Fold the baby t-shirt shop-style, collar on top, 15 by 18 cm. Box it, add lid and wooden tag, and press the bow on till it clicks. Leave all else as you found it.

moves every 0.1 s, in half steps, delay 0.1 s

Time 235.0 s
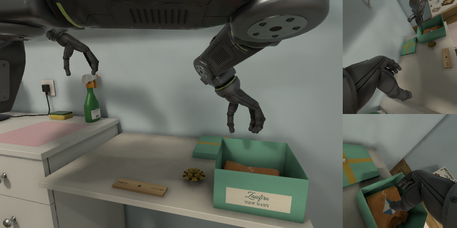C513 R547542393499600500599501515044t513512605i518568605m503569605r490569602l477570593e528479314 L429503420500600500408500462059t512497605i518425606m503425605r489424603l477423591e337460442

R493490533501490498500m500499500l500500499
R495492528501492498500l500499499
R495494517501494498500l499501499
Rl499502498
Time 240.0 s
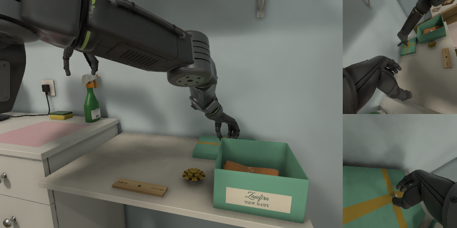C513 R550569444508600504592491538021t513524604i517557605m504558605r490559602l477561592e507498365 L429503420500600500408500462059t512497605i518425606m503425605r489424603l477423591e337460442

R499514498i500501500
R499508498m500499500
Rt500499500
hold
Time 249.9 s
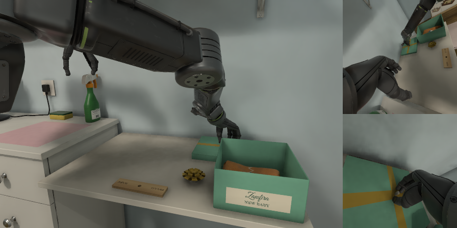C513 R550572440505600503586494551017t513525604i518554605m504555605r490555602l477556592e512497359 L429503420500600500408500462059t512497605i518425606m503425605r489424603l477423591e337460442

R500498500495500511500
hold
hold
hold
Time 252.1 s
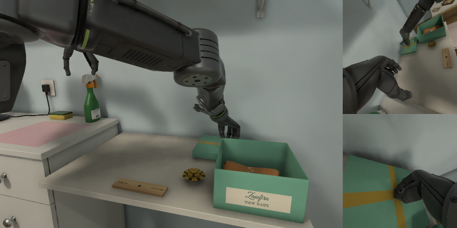C513 R550571440500600500586500551000t512534604i518546605m503547606r490541602l477542592e511497360 L429503420500600500408500462059t512497605i518425606m503425605r489424603l477423591e337460442

R497484497
R499488498t501508498m500498499
hold
hold
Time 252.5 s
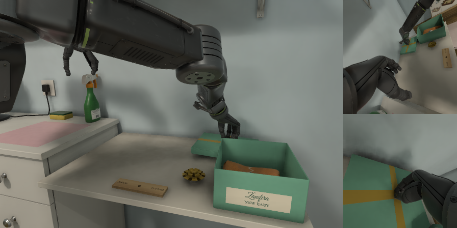C513 R550569440500600500586500551000t512534605i518546605m503547606r490541602l477542592e513495359 L429503420500600500408500462059t512497605i518425606m503425605r489424603l477423591e337460442

hold
hold
hold
hold
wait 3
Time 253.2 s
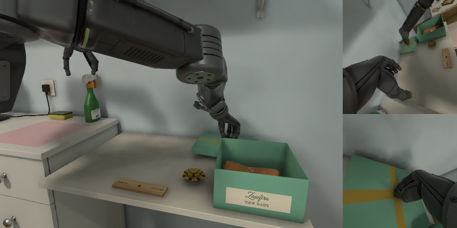C513 R550568440500600500586500551000t512535605i518546605m503547606r490541602l477542592e513495359 L429503420500600500408500462059t512497605i518425606m503425605r489424603l477423591e337460442

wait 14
R499490498
R499484498
R499478498501498498500
R497474497
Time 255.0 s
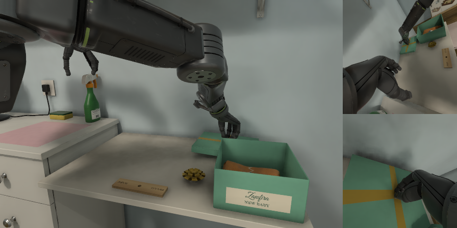C513 R550567440500600500586500551000t512535605i518546605m503547606r490541602l477542592e513495359 L429503420500600500408500462059t512497605i518425606m503425605r489424603l477423591e337460442

R497472497
R499470498501498498500
R499468496e507478496
R497468495501496498500
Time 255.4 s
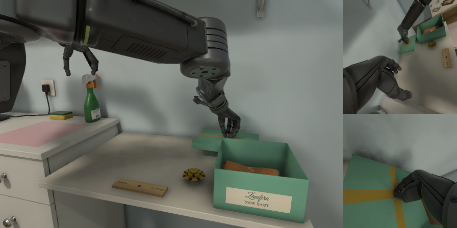C513 R550563440501600500585499552000t512535605i518546605m503547606r490541602l477542592e515492357 L429503420500600500408500462059t512497605i518425606m503425605r489424603l477423591e337460442

R497466495
R497464495
R497462495501498498500
R495464495501496498500
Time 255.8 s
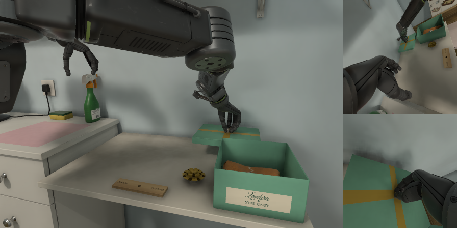C513 R550557439502600501585498553000t512535605i518546605m503547606r490541602l477542592e516488355 L429503420500600500408500462059t512497605i518425606m503425605r489424603l477423591e337460441

R498462493501496498500
R498460493501494498500
R497460489501494498500
R498458485501492498500
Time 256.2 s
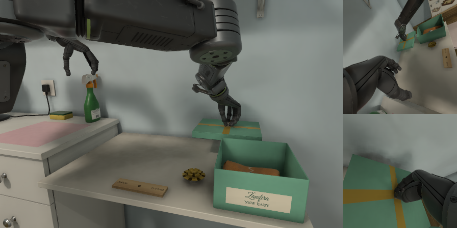C513 R549550438503600501583497556000t512535605i518546605m503547606r490541602l477542592e519484352 L429503420500600500408500462059t512497605i518425606m503425605r489424603l477423591e337460441

R496456482501492498500
R497458479500492500500
R496464476500492500500
R497472472500490500500
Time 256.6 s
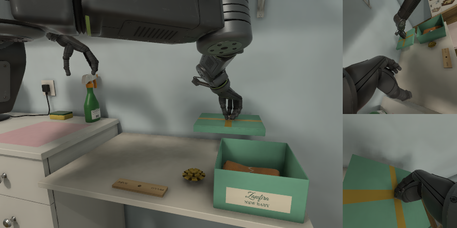C513 R549543435504600501580496560000t512535605i518546605m503547606r490541602l477542592e522481347 L429503420500600500408500462059t512497605i518425606m503425605r489424603l477423591e337460441

R498480470501482498500e514482462
R499486466500472500500
R500490461500464500500
R500492452500460500500
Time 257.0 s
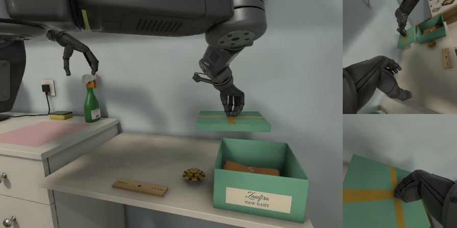C513 R549541430504600502571496571000t512535605i518546605m503547606r490541602l477542592e524478339 L429503420500600500408500462059t512497605i518425606m503425605r489424603l477423591e337460442

R502492447500458500500
R503492443502458501500
R504494441499456502500
R504496439499456502500
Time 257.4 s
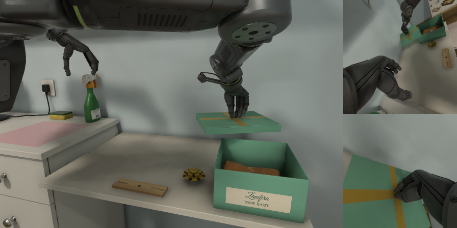C513 R550540421504600503551495586000t512535605i518546605m503547606r490541602l477542592e527478326 L429503420500600500408500462059t512497605i518425606m503425605r489424603l477423591e337460442

R503496436500456500500
R503496436500458500500
R502496438500458500500
R501498442500458500500
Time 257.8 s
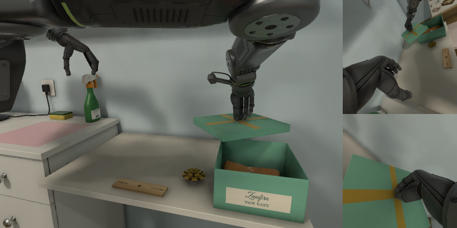C513 R551540410503600504528496596000t512535605i518546605m503547606r490541602l477542592e528478315 L429503420500600500408500462059t512497605i518425606m503425605r489424603l477423591e337460442

R501498444499460502500
R501498444499460502500
R501500442499462502500
R501500442500462500500
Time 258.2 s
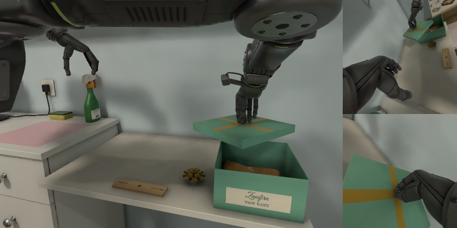C513 R551540401502600504504496600000t512535605i518546605m503547606r490541602l477542592e527480307 L429503420500600500408500462059t512497605i518425606m503425605r489424603l477423591e337460442

R501500444500462500500
R501500444500462500500
R500500448500462500500
R498500452500464500500
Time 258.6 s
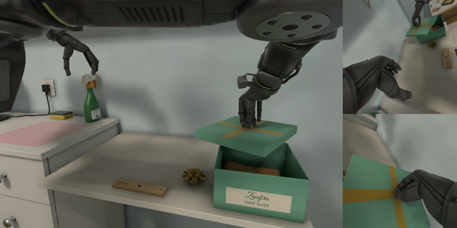C513 R551540393501600504485496599000t512535605i518546605m503547606r490541602l477542592e526481303 L429503420500600500408500462059t512497605i518425606m503425605r489424603l477423591e337460442

R500502454500466500500
R499500458500466500500
R499502465499466502500
R498500468500468500500
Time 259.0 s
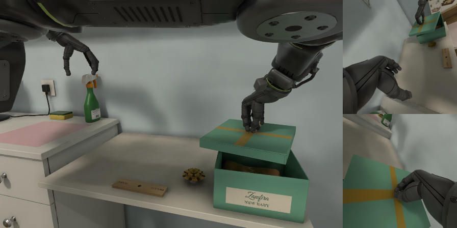C513 R552541385500600505465495594000t512535605i518546605m503547606r490541602l477542592e526481300 L429503420500600500408500462059t512497605i518425606m503425605r489424603l477423591e337460442

R499502475500476500500
R498502477498482499500
R499502481498486499500
R498502483500490500500
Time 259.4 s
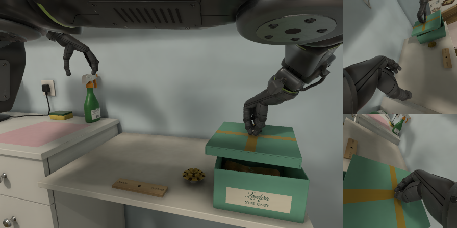C513 R552542381499600505452495588000t512535605i518546605m503547606r490541602l477542592e526482300 L429503420500600500408500462059t512497605i518425606m503425605r489424603l477423591e337460442

R498504485500492500500
R499504487500494500500
R499504489498494499500
R499504489500494500500
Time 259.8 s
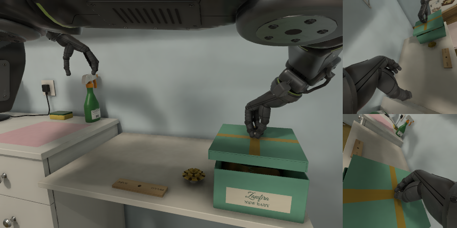C513 R552543378499600505448495585000t512535605i518546605m503547606r490541602l477542592e525482299 L429503420500600500408500462059t512497605i518425606m503425605r489424603l477423591e337460442

R498504491500494500500
R498504493500494500500
R497502495500494500500
R497502495
